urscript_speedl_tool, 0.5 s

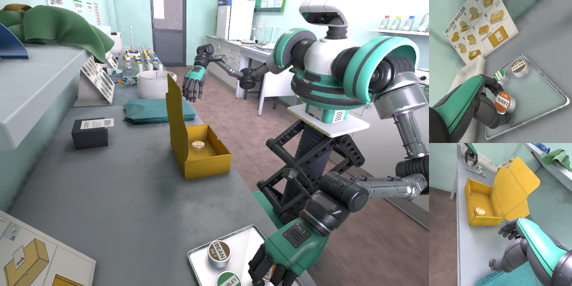R -60 312 945, -3 100 -8, -33 -9 -94, 62, tips 15 8 124, 21 85 126, 4 85 125, -13 86 122, -27 88 109. L 142 441 248, -9 99 -6, 86 11 51, 44, tips 15 -15 124, 24 -76 125, 6 -73 125, -10 -40 64, -21 -40 57. Base. Camera 1244, 3 50 87, 100 -7 0

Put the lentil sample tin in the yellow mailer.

speedl(in_tool([0.000, 0.000, 0.000, 0.00, 0.00, 0.00]), a=5) # right
rq_move(90) # right
set_thumb([0.000, 0.000, 0.000]) # right
set_index([0.000, 0.000, 0.000]) # right
set_middle([0.000, 0.000, 0.000]) # right
set_ring([0.000, 0.000, 0.000]) # right
set_little([0.000, 0.000, 0.000]) # right
speedl(in_tool([0.014, -0.004, -0.061, 0.00, 0.00, 0.03]), a=5) # left
rq_move(179) # left
set_thumb([0.001, -0.007, -0.002]) # left
set_index([0.000, 0.005, -0.001]) # left
set_middle([-0.001, 0.005, -0.001]) # left
set_ring([0.000, -0.001, -0.010]) # left
set_little([0.000, -0.002, -0.006]) # left
set_base([0.000, 0.000, 0.000])
